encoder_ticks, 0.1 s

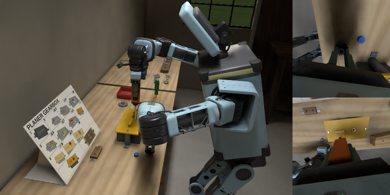R joints 120 6 -85 84 -79 98 -108, 450 36 266, 0 -1 -100, 13 -99 1, 42. L joints 106 42 -110 127 76 -74 165, 348 163 35, 0 0 -100, 98 -21 0, 20. Torso joints 472. Base. Camera 231 1200 815, 13 -89 -44, -99 -16 4
3415,2113,1084,2999,1154,3165,818,42,3258,2525,793,3495,2909,1205,3931,20,472,0,0,2048

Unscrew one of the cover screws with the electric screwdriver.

3420,2008,1076,2858,1143,3160,779,32,3238,2520,781,3483,2883,1219,3934,0,473,0,0,2048
